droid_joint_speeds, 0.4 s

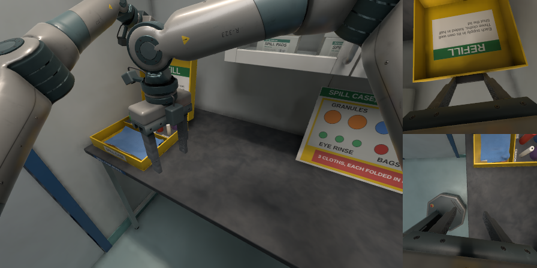R joints 127 8 -103 106 -56 75 40, 454 66 178, 0 0 -100, 75 -66 0, 80. L joints 109 14 -83 30 -75 54 -16, 973 130 373, 72 -45 -53, 53 85 0, 80. Torso joints 539. Base. Head -2 36. Camera 144 -2 479, 81 -3 -59, -4 -100 0

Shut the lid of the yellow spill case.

[0.00, 0.00, 0.00, 0.00, 0.00, 0.00, 0.00, 0.37, 0.02, 0.13, -0.04, 0.26, -0.04, -0.03, 0.15, 0.42, 0.000, 0.000, 0.000, 0.000, 0.00, 0.00]
